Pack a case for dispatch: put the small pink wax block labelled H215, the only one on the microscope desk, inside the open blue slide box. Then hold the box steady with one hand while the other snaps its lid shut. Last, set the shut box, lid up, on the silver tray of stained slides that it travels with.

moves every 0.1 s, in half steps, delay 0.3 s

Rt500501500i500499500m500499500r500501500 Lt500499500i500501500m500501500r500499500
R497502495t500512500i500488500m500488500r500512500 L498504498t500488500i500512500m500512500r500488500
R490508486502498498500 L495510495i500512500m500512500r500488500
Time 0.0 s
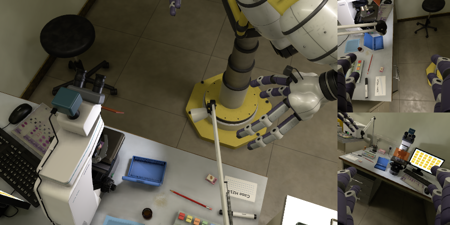C559 R478732521483521404407465509201t529383735i529616735m471616735r471384735e482816660 L570739391432573510533518593202t529617735i529383734m471383734r471617734e542629448

R484514475503498496500t500510499i500489499m500489499r500511499 L491518492502502500500t500490500i500511500m500511500r500489500
R477520468503498496500t500506499i500490499m500490499r500510499 L490522490504502501500t500494500i500511500m500511500r500489500
R474522463505498497500t500505500i500489500m500489500r500511500 L488526486504502501500t500495500i500511500m500511500r500489500
R469526458505498495500t500506500i500495500m500495500r500505500 L487528483502502500500t500494500i500511500m500511500r500489500
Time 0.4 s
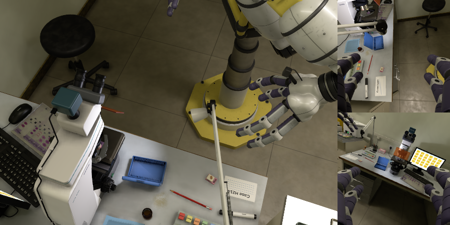C559 R477733519484522404406465508184t529395735i529605735m471605735r471395735e482816660 L569741390432573510533518593185t529605735i529395735m471395735r471605735e541629447

R467528456505498495500t500508500i500495500m500495500r500505500e497500471 L485530483502502500500t500493500i500511500m500511500r500489500
R469528456505496495500t500499501i500495501m500495501r500505501e497502471 L486530485502502500500t500492500i500511500m500511500r500489500
R469526456505498495500t500507502i500480502m500480502r500520502e495498473 L486530485502502502500t500492500i500511500m500511500r500489500
R467526456505498495500t500503500i500499500m500499500r500501500e495496473 L484530485502502502500t500492500i500511500m500511500r500489500
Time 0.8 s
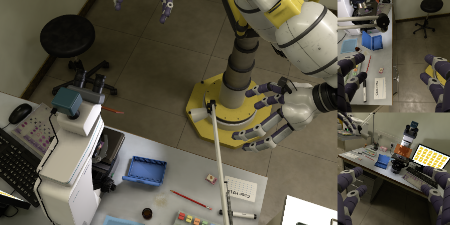C559 R471738510487526404405468505166t529403734i529595735m471595735r471405735e481815656 L566747387432572514535515592164t529598735i529408735m471408735r471592735e541631440

R468526454505498495500i500499500m500499500r500501500 L487530483502502500500t500491500i500512500m500512500r500489500
R465526455505498495500i500510499m500510499r500490499 L487532483502500500500t500491500i500512500m500512500r500488500
R467526458505500495500 L486530485502500500500t500491500i500512500m500512500r500488500
R469528456505498495500i500504499m500504499 L486530485502502500500t500491500i500512500m500512500r500488500
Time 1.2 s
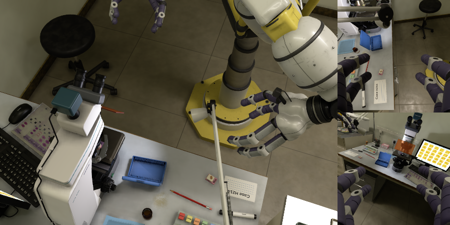C559 R464744500491531405404472500150t529409735i529585736m471585736r471415736e480815649 L563753384432571518537513592139t529587735i529422735m471422735r471578735e540634433

R469528456505498497500 L484530485502502500500t500490500i500505500m500505500r500495500
R467528456505500497500e498496467 L484530485502502500500t500490500i500505500m500505500r500495500
R467526456503500494500 L487530483502500500500t500489500i500503500m500503500r500496500
R467526456505498495500 L487530483502500500500t500500499i500501500m500501500r500499500
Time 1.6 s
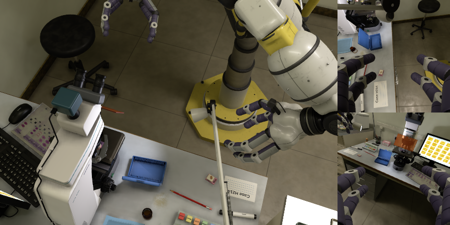C559 R457751491495535406403476497157t529408735i529591735m471591735r471408735e478812644 L560760381432570521539511591112t529575735i529437735m471437735r471564735e539637427

R467526456505498495500 L484530485502502502500t500494499i500512498m500513498r500488498
R468526454505500497500 L485530483502502502500t500495500i500501500m500501500r500499500
R467528456505500497500 L487532483502502500500t500495500
R467526456505500495500e496490463 L486530485502502500500t500497501
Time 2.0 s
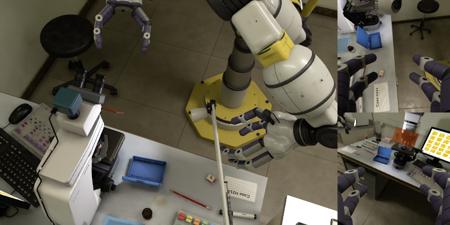C559 R450757481499539408402480493158t529408735i529592735m471592735r471408735e476810637 L556766378432570524541508591101t529566734i529440735m471440735r471560735e539640420

R467526456505500495500e497490461 L484530485502500500500t500499500
R470526454505498497500e496488463 L487530483502500500500
R467526456505500497500 L486530485502502500500
R467526458505500495500 L486530485502502500500
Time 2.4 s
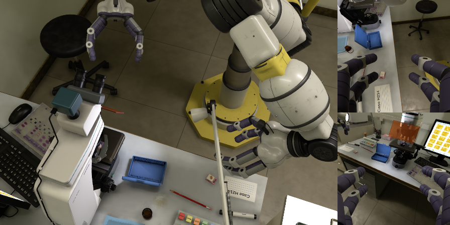C559 R443763471502542409402485490158t529408735i529592735m471592735r471408735e474807629 L553773374432568527543506590093t529560735i529441735m471441735r471559735e539644413

R467526456505500495500 L485532483502502500500
R467528456505500497500 L485530483
R467526456505500497500 L486530485502500500500
R467526456505500497500 L486530485502502502500
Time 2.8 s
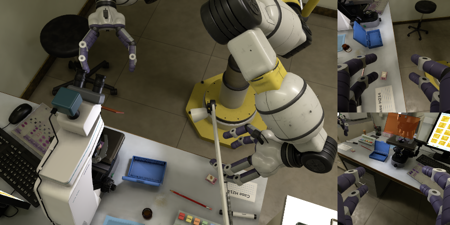C559 R437769461507546411401489487158t529408735i529592735m471592735r471408735e473803621 L550780371433567531545504589093t529560734i529441735m471441735r471559735e538649407

R468528454505500497500e500478455 L485532483502502502500
R468528454505500497500e502478454 L484530485502502500500
R467526456505500497500 L486528485502500500500
R465526455505500497500 L486530485502500500500
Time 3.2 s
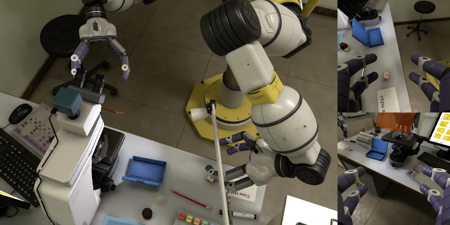C559 R430775451511549413402493484158t529408735i529592734m471592734r471408735e471797612 L547787368433566534547503588093t529560734i529441735m471441735r471559735e538653401

R469526458505502497500 L486530485502502500500
R476520465505502497500 L488524488
R482514475504502499500 L492516490500500500500
R485508483 L495512493
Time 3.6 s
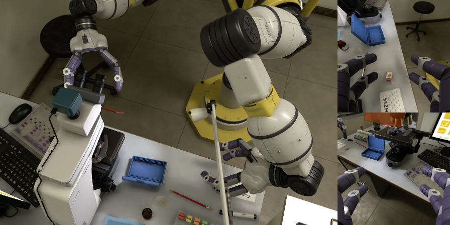C559 R423781441516551415402498481158t529408735i529592734m471592734r471408735e471790602 L543793365433565537548500587093t529560734i529441735m471441735r471559735e538658396

R492506490
L500502500500500500500
L500500500
hold
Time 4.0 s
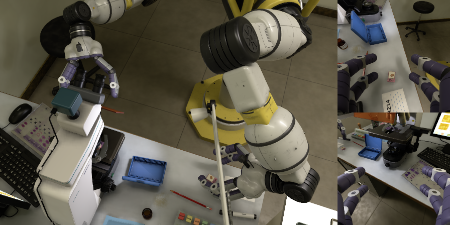C559 R420784436517553417402500480158t529408735i529592734m471592734r471408735e471783595 L542797363433564538549500587093t529560734i529441735m471441735r471559735e538661392

Lt500499500i500501500m500501500r500499500
L500502502t500488500i500512500m500512500r500488500
L498504502
L493508503t500488500i500512500m500512500r500488500
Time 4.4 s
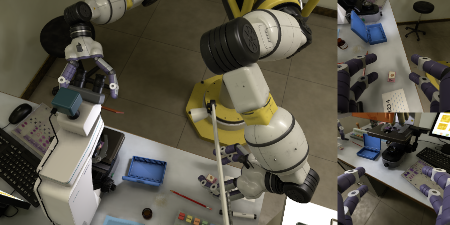C559 R420784436516553416402500482158t529408735i529592734m471592734r471408735e471784595 L541797363433564538549500587093t529560734i529441735m471441735r471559735e538662392

L491512503t500488500i500513500m500513500r500487500
L491514505500502500500t500488500i500513500m500513500r500487500
L491516505t500493500i500506500m500506500r500494500
L489516504500502500500t500493498i500511497m500511497r500489497
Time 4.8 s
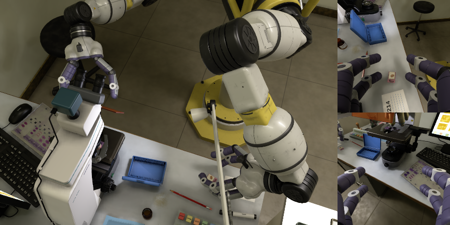C559 R420784436515553416402500482158t529408735i529592734m471592734r471408735e471784595 L541798363433564538549500587067t529546735i529453735m471453735r471546735e538662392

L489514504t500496500i500504500m500504500r500496500
L491516505t500492498i500513497m500513497r500487497
L493518505498502500500t500502501i500499501m500499501r500501501
L493518503t500493498i500512497m500512497r500488497
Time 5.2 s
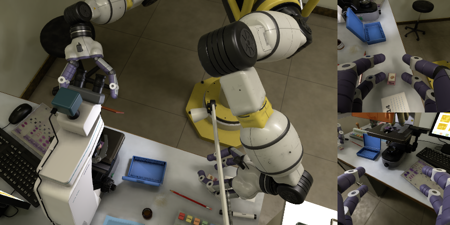C559 R420784436515553416402500482158t529408735i529592734m471592734r471408735e471784595 L538802364434564539551500586042t529534734i529467733m471467733r471533733e537664391

L495518503t500502502i500495502m500495502r500505502
L498516502t500502501
L498514500
L498510500
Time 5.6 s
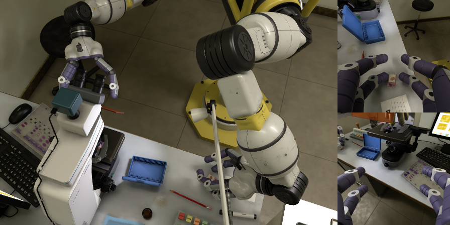C559 R420784436515553416402500482158t529408735i529592734m471592734r471408735e471784595 L537806365434564540552500586029t529529733i529474732m471474732r471525732e536666391

L500508502
hold
hold
L500504500t500499500i500502500m500501500r500499500
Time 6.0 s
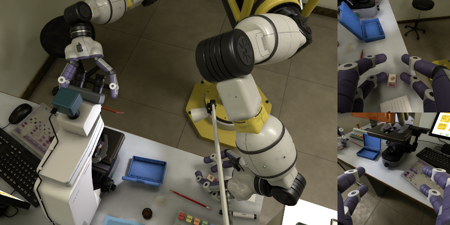C559 R420784436515553416402500482158t529408735i529592734m471592734r471408735e471784595 L536808365434564539552500586040t529533735i529468735m471468735r471532735e536668389

L501504496t500495500i500505500m500505500r500495500
L499504494i500505500
L499504492t500495500i500505500m500505500r500495500
L501504494t500495500i500505500m500505500r500495500
Lt500495500i500505500m500505500r500495500
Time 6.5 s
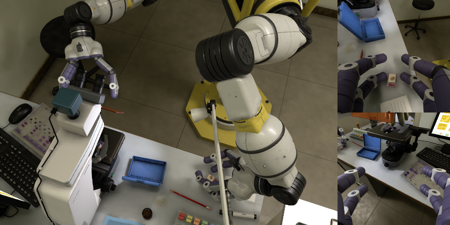C559 R420784436515553416402500482158t529408735i529592734m471592734r471408735e471784595 L536808365434564539552500586037t529531734i529469735m471468735r471531735e536668389

Lt500495500i500505500m500505500r500495500
Lt500495500i500505500m500505500r500495500
Lt500495500i500505500m500506500r500495500
Lt500495500i500505500m500505500r500494500
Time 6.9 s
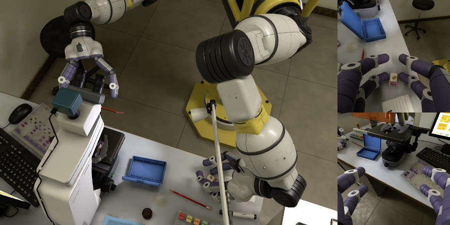C559 R420784436515553416402500482158t529408735i529592734m471592734r471408735e471784595 L536808364434564539552500586023t529524734i529476735m471474735r471526735e536668389

Lt500495500i500505500m500501500r500499500
Lt500495500i500506500r500499499
Lt500495500i500506500
Lt500495500i500506500
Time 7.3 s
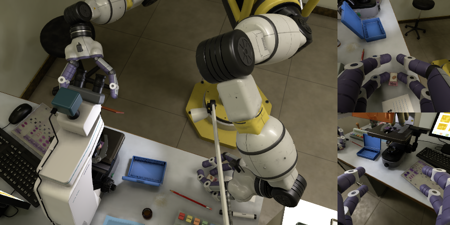C559 R420784436516553416402500482158t529408735i529592734m471592734r471408735e471784595 L537808364434564539552500586011t529518734i529482735m471477735r471523735e536668389

Lt500500499i500501499m500502499r500498499
Lt500497498i500506497m500508497r500492497
Lt500492496i500514493m500516494r500484494
L500500500t500486493i500521489m500524490r500476490
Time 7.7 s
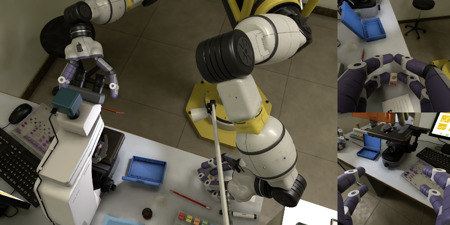C559 R420784436515553416402500482158t529408735i529592734m471592734r471408735e471784595 L536808364434564539552500586000t529512735i529488735m471478735r471523735e536668389

L500496500t500491496i500514494m500517494r500483494
L500488500t500498499i500504498m500508497r500492497
L500482500t500502500i500499500m500503499r500496499
L500476500
L500474500m500504499
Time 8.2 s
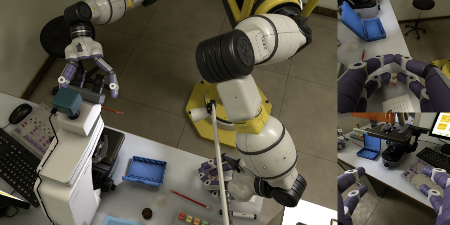C559 R420784436516553416402500482158t529408735i529592734m471592734r471408735e471784595 L536808364434564539551500586000t529510733i529491733m471480734r471521734e536668389

L500474502t500497499i500504498m500508497r500492497
L500476502t500491496i500514494m500517493r500483493
L500486500t500485494i500521490m500525490r500475490
Lt500492497i500513495m500517494r500483494
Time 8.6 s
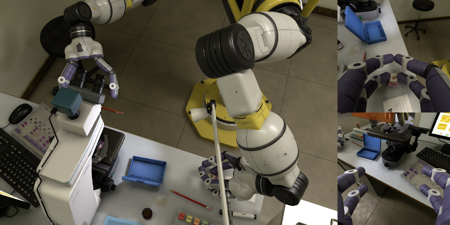C559 R420784436516553416402500482158t529408735i529592734m471592734r471408735e471784595 L536803364434565539551500586000t529513733i529489733m471478734r471522735e535665392

Lt500498499i500504498m500499501r500501501
Lt500502501i500498501m500493503r500507503
Lt500501501i500498502m500496504r500503504
Lt500501501
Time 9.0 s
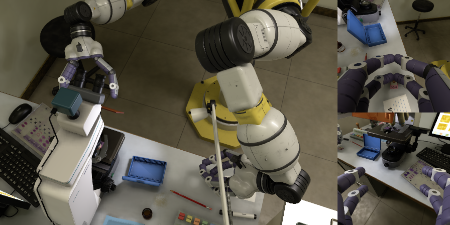C559 R420784436516553416402500482158t529408735i529592734m471592734r471408735e471784595 L537800364435565539551500586000t529511733i529491733m471490730r471511730e535663394

Lt500499500m500501501r500498501
Lt500509500i500489500m500495500r500505500
L500502500502500502500t500521500i500478500m500482500r500518500
L500504498r500518500
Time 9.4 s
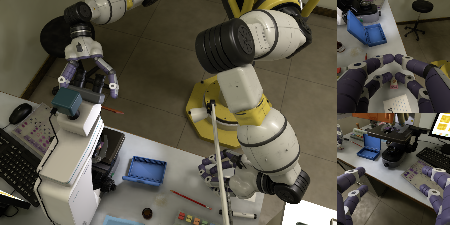C559 R420784436515553416402500482158t529408735i529592734m471592734r471408735e471784595 L536800364434564539551500586000t529513734i529488735m471485734r471515735e535663393

L502506498502500502500
L502506500502500502500
L502506500502500502500i500499500
L502506498502500502500t500499500
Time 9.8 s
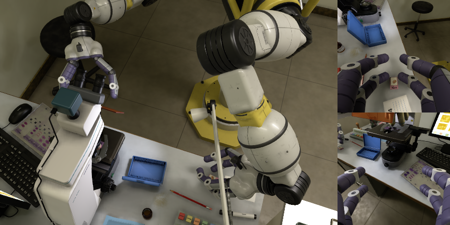C559 R420784436515553416402500482158t529408735i529592734m471592734r471408735e471784595 L536800364434564540552500586035t529531734i529471735m471471734r471528735e536664392

L500504498501500504500i500501500
L500504500
L502506500502500502500
L502506500504500503500
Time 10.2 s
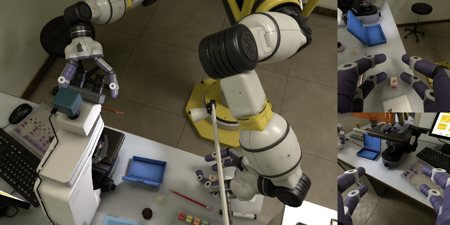C559 R420784436515553416402500482158t529408735i529592734m471592734r471408735e471784595 L537802364433562541552500586042t529534734i529466735m471467735r471533735e538665390

L500506498
R500500498 L500506498502500502500
L500504500501500504500
L502506500
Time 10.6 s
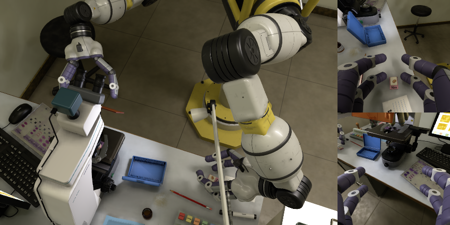C559 R419784436515553416402500482158t529408735i529592734m471592734r471408735e471784595 L537803364431559542552500586040t529533734i529467735m471467735r471533735e540666387

L502510500
L500514500
L500516500
L500512500
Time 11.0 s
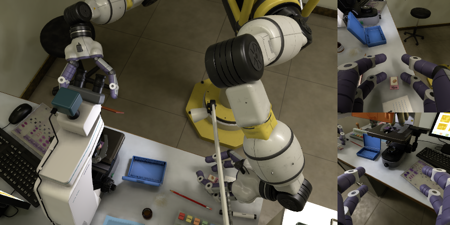C559 R420784436515553416402500482158t529408735i529592734m471592734r471408735e471784595 L537804364430557543552500585040t529533734i529467735m471467735r471533735e541668384

hold
hold
hold
L502502498500496500500
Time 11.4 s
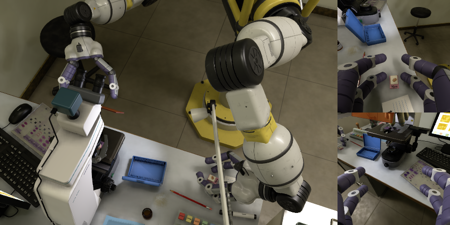C559 R419784436515553416402500482158t529408735i529592734m471592734r471408735e471784595 L537807364430557543552500585040t529533734i529467735m471467735r471533735e541669383

L507504497500492500500
L511504498500488500500
L509506497500490500500
L504508499
L500510500
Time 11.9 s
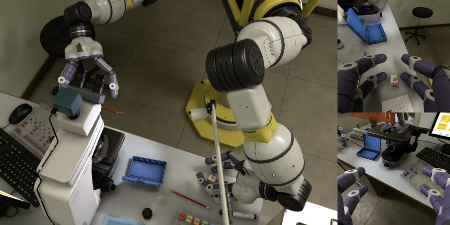C559 R419784436516553416402500482158t529408735i529592734m471592734r471408735e471784595 L538807363429557540549500587040t529533734i529467735m471467735r471533735e542669382

L498512500
L500500500
hold
hold
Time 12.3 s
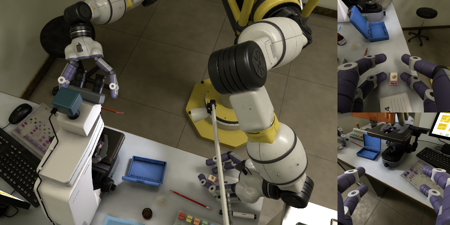C559 R420784436515553416402500482158t529408735i529592734m471592734r471408735e471784595 L539808363427557537545500589040t529533734i529467735m471467734r471533735e543670381

L500500502
hold
hold
L500502500t500496500i500506499m500505500r500495500
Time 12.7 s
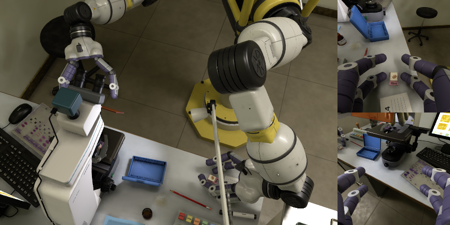C559 R419784436516553416402500482158t529408735i529592734m471592734r471408735e471784595 L539808363427557537545500589040t529533734i529467735m471467734r471533734e543670381

L500504500
L500506500t500496500i500505500r500495500
Lt500496500i500504500m500505500r500495500
Lt500496500i500504500m500505500r500495500
Lt500496500i500505500m500506500r500495500
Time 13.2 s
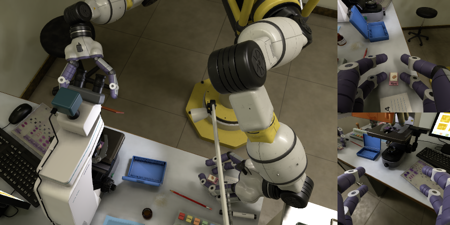C559 R419784436515553416402500482158t529408735i529592734m471592734r471408735e471784595 L539808363427557537546500589033t529530734i529471734m471469735r471530735e543670381

Lt500496501i500504501m500506500r500495500
Lt500496500i500504500m500506499r500495500
Lt500495500i500505500m500507499r500495500
Lt500495500i500506500m500507499r500494500
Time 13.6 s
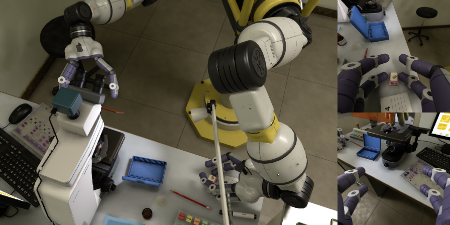C559 R420784436515553416402500482158t529408735i529592734m471592734r471408735e471784595 L539808363427557537546501589023t529525734i529476734m471471735r471526735e543670381

Lt500496500i500505500m500506500
Lt500495500i500505500m500500499r500499500
L498506500t500495500i500506500m500500499r500500499
Lt500495500i500505500
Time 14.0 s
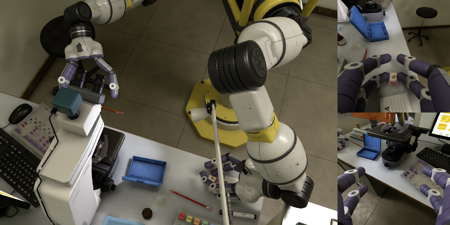C559 R420784436515553416402500482158t529408735i529592734m471592734r471408735e471784595 L539808363427557537546500589012t529519734i529482735m471476735r471522735e543670381

Lt500495500i500505500
Lt500499500i500502499m500502500r500497500
Lt500495497i500509495m500509497r500490496
Lt500499499i500504498m500504499r500495499
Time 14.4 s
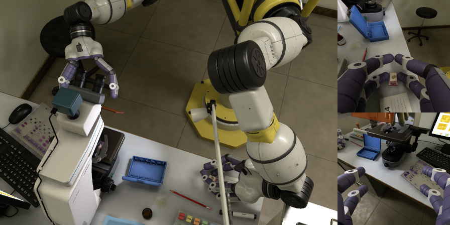C559 R420784436515553416402500482158t529408735i529592734m471592734r471408735e471784595 L539808363427557537546500589000t529513734i529488735m471476734r471522735e543670381

Lt500499499
Li500503499
Lm500503499
Lr500497499
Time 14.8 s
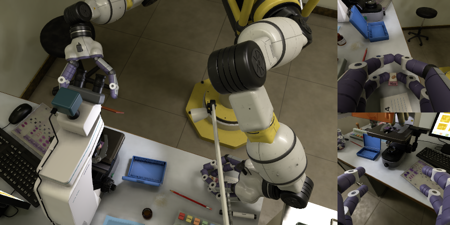C559 R419784436515553416402500482158t529408735i529592734m471592734r471408735e471784595 L538808363427557537546500589000t529512734i529490734m471476734r471520734e543670381

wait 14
L500502500
L500500500
L500498500
L500494500
L500490500
L500486500
L500482500
L500478500
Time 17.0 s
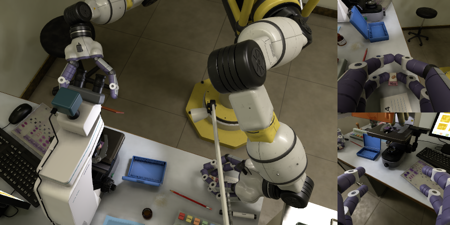C559 R420784436516553416402500482158t529408735i529592734m471592734r471408735e471784595 L539807363427557537546500589000t529512734i529490734m471476734r471520734e543669382

L500474500
L500472500
L498482500
hold
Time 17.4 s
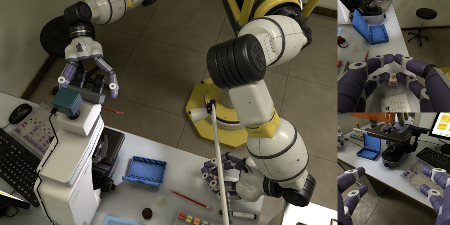C559 R419784436516553416402500482158t529408735i529592734m471592734r471408735e471784595 L539803363427558537545500589000t529512734i529490734m471476734r471520734e542667384

hold
hold
hold
hold
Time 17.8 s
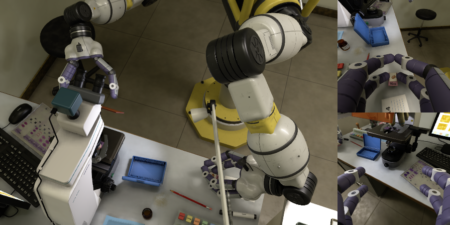C559 R419784436515553416402500482158t529408735i529592734m471592734r471408735e471784595 L538800363427558537546500589000t529512734i529490734m471476734r471520734e542665386

L500500500
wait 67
L502498500
L504490499502496498500
L507478495503492496500
L511464494505488495500
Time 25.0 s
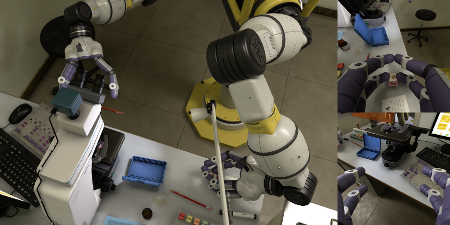C559 R419784436515553416402500482158t529408735i529592734m471592734r471408735e471784595 L538800363427557537546500589000t529512734i529490734m471476734r471520734e542665386

L517454495507484493500
L521440494509478494500
L524426490509474494500
L528414489510470492500
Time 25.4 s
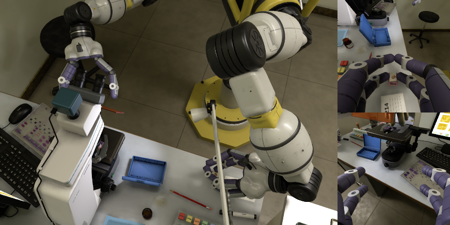C559 R419784436516553416402500482158t529408735i529592734m471592734r471408735e471784595 L540794362426559534539496592000t529512734i529490734m471476734r471520734e542662389

L530406489512466492500
L532402491512466492500
L532400491512466492500
L530398493509466494500e514438580
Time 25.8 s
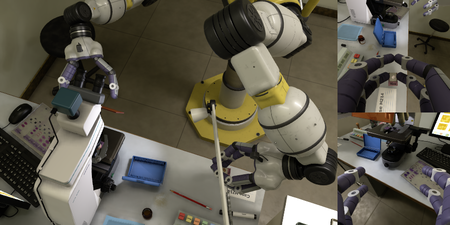C559 R420784436516553416402500481158t529408735i529592734m471592734r471408735e471784595 L546778359424562521518488598000t529512734i529490734m471476734r471520734e540653399

L530398493509466495500e529424590
L531396495507466495500e516444592
L527396497505466495500
L518396499503468494500e481478598
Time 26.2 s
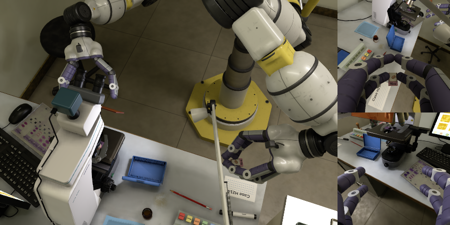C559 R419784436516553416402500481158t529408735i529592734m471592734r471408735e471784595 L553756356425566505490481598000t529512734i529490734m471476734r471520734e539643416

L514396502501470494500e486478605
L506396501499470494500e474492611
L489398502497470493500e456514610
L471410501495472493500e443532606
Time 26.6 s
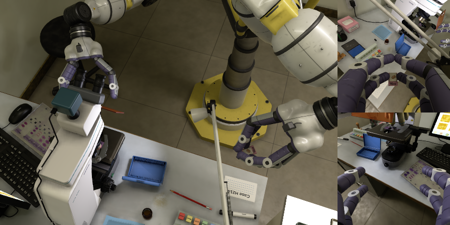C559 R419784436516553416402500481158t529408735i529592734m471592734r471408735e471784595 L559734355429569488464479591000t529512734i529490734m471476734r471520734e538634437

L461420501495476493500e435548590
L455430502495478493500e416576560
L445442500493482493500e403600532
L437448499493484493500e402614513
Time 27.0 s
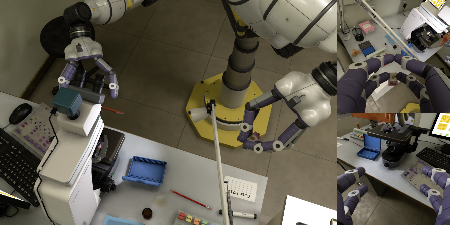C559 R419784436516553416402500481158t529408735i529592734m471592734r471408735e471784595 L557713355438573471443483580000t529512734i529490734m471476734r471520734e530636461

L433456498495484495500e411620500
L429460498493486495500e418624492
L426472495493486495500e432618492
L422484494494486497500e443614498
